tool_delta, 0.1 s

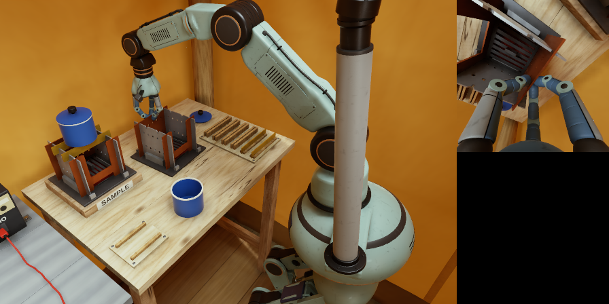R -263 603 1000, 1 100 1, -84 0 54, 6, tips 0 -12 146, 7 7 146, -8 6 145. Base. Camera 730, 0 60 80, 100 0 0

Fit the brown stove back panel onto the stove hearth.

R500500500500500500514t500493500i507503500m494502502 B500500500
